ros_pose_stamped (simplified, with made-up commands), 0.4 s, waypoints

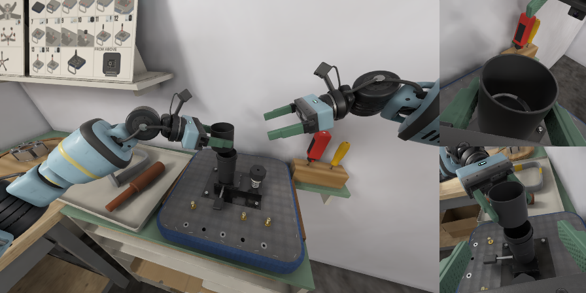R 537 -135 310, 15 90 -41, 99 -16 0, 100. L 554 -11 259, 28 -89 -37, -95 -32 4, 66. Base. Head 0 35. Camera 185 0 485, 82 0 -57, 0 -100 0
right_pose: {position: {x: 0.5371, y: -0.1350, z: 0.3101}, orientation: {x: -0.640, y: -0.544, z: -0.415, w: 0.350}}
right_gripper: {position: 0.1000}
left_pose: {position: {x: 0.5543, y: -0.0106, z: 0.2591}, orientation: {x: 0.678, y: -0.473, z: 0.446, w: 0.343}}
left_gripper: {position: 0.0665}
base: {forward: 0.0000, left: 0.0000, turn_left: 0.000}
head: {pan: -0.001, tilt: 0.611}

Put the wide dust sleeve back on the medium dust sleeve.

right_pose: {position: {x: 0.5371, y: -0.1353, z: 0.3100}, orientation: {x: -0.640, y: -0.544, z: -0.415, w: 0.350}}
left_pose: {position: {x: 0.5547, y: -0.0289, z: 0.2433}, orientation: {x: 0.648, y: -0.512, z: 0.433, w: 0.362}}
left_gripper: {position: 0.0566}
base: {forward: 0.0000, left: 0.0002, turn_left: 0.001}
